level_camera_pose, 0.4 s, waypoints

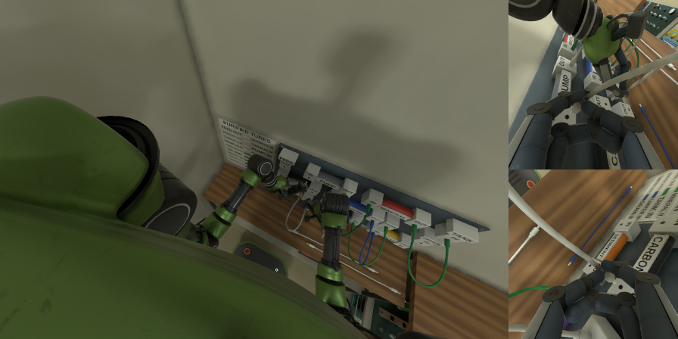R 265 793 246, -16 84 51, -33 -53 78, 0, tips 0 6 139, 12 19 146, -12 -19 99. L 199 687 284, 92 39 -6, -39 85 -36, 0, tips 0 -7 137, 12 -20 147, -12 19 98. Base. Camera 1795, 0 87 49, 100 0 0
R566698311484584551467447578000t500500500i500500500m500500500 L550672321592539494461585464000t500500500i500500500m500500500 B500500500

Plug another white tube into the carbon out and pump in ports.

R569698316483585550466447578000t500515491i500472486m500498499 L553673325592538494462586466000t500482486i500529486m500502499
